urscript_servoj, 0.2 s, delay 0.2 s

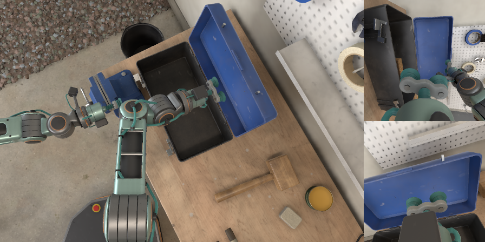R joints 115 -13 14 59 65 6 28, 780 -273 301, 64 -72 -26, -75 -66 0, 40. L joints 92 33 67 99 -12 18 -17, 667 5 229, 67 -73 -17, -12 -33 94, 40. Torso joints 754. Camera 519 -229 1124, 16 4 -99, 30 -95 2
servoj([2.0110, -0.2229, 0.2359, 1.0236, 1.1409, 0.0968, 0.4870]) # right
rq_move(0) # right
servoj([1.6004, 0.5783, 1.1776, 1.7345, -0.2057, 0.3170, -0.2950]) # left
rq_move(0) # left
set_torso([0.754])

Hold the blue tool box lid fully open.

halt
